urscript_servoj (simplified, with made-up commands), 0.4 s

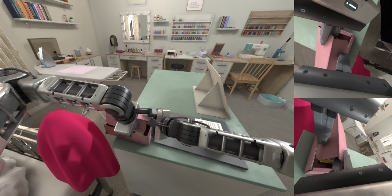R joints 68 25 -90 112 17 -34 -6, 439 122 120, 47 80 -37, 57 5 82, 7. L joints 94 50 -95 136 68 -86 0, 375 152 119, 38 1 -93, -92 -4 -38, 0. Torso joints 362. Base. Head 16 34. Camera 125 24 453, 80 23 -56, 27 -96 0
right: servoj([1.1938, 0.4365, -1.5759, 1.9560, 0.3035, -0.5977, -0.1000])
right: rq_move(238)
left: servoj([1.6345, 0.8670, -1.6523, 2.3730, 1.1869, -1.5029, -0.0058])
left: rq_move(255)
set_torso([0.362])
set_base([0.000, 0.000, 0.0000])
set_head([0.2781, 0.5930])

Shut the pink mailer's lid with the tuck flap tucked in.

right: servoj([1.1784, 0.4394, -1.5665, 1.9638, 0.2824, -0.5967, -0.0945])
right: rq_move(255)
left: servoj([1.6292, 0.8644, -1.6602, 2.3631, 1.1784, -1.5025, -0.0133])
set_base([0.000, 0.000, 0.0003])
